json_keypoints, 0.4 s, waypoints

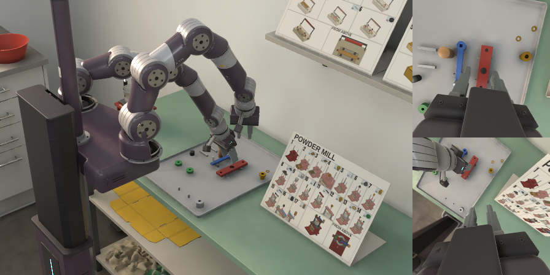R 464 -219 1146, 25 24 -94, 71 -71 1, 26. L 574 -26 912, 36 -1 -93, -4 -100 -1, 48. Base. Camera -827 -1580 2276, 54 66 -52, 77 -64 0
{"right": {"points": [434.4, -248.2, 1258.7, 448.1, -203.0, 1146.1, 480.5, -235.3, 1146.3]}, "left": {"points": [529.9, -25.5, 1023.9, 572.3, -60.2, 911.8, 574.9, 8.0, 912.5]}, "base": [0.0, 0.0, 0.000]}

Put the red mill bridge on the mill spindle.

{"right": {"points": [434.4, -248.0, 1258.7, 448.1, -202.8, 1146.0, 480.5, -235.1, 1146.3]}, "left": {"points": [530.3, -36.5, 1014.4, 577.9, -70.0, 904.0, 578.0, -1.8, 904.4]}, "base": [0.0, -0.1, 0.000]}
